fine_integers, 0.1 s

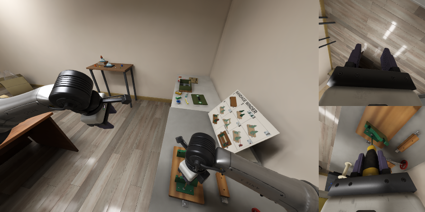R 438 18 197, 0 0 -100, 88 -48 0, 30. L 404 352 369, 39 13 -91, -78 -47 -40, 52. Base. Head 29 37. Camera 236 42 651, 70 38 -60, 48 -88 0
43833,1781,19672,26985,16086,-44,3036,40389,35179,36902,-24269,13991,-4030,5200,0,0,0,4996,6445

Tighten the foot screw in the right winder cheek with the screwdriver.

43968,1743,19672,21995,22421,-43,0,40396,35204,36888,-24271,13989,-4030,5200,0,-6,-1,4996,6445
